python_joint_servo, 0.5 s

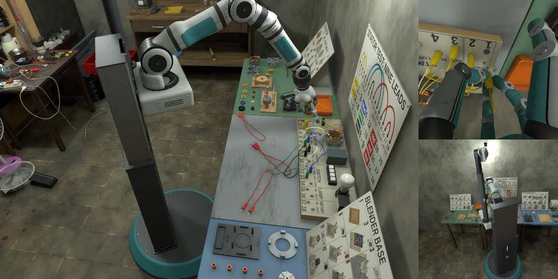R joints 3 61 83 8 21 -31, 729 -25 100, 28 3 -96, 90 34 27, 8, tips 0 -11 143, 89 -29 145, 9 9 143, -8 9 144, -89 -29 145. Torso joints 840. Base. Camera -13 -1097 1017, 17 74 -66, 96 -28 -7
arm.servo_j([0.056, 1.062, 1.443, 0.137, 0.360, -0.533])
arm.gripper.move(0.008)
arm.move_thumb(0.000, -0.011, 0.143)
arm.move_index(0.089, -0.029, 0.145)
arm.move_middle(0.009, 0.009, 0.143)
arm.move_ring(-0.008, 0.009, 0.144)
arm.move_little(-0.089, -0.029, 0.145)
torso.move(0.840)
base.move(0.000, 0.000, 0.000)

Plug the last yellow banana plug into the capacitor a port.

arm.servo_j([0.050, 1.104, 1.436, 0.148, 0.325, -0.540])
arm.gripper.move(0.000)
arm.move_thumb(0.000, 0.006, 0.131)
arm.move_middle(-0.002, -0.004, 0.133)
arm.move_ring(0.003, -0.004, 0.133)
arm.move_little(-0.090, -0.029, 0.145)
